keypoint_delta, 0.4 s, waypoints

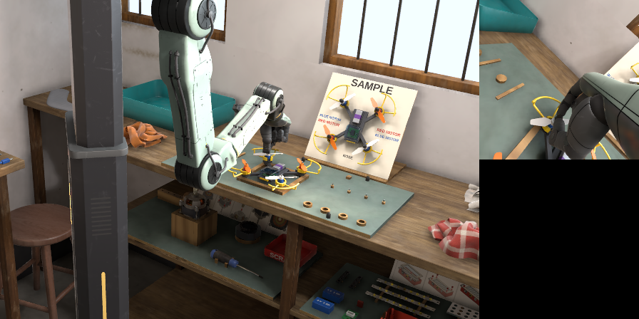R 140 769 1869, 2 100 6, 34 -6 94, 0, tips 22 42 128, 25 67 130, 8 54 76, -14 51 68. Base. Camera 838, 2 40 92, 100 -6 0

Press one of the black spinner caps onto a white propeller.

R500507502499501498499501498t501508497i501492496m500500500r500500500 B500500500
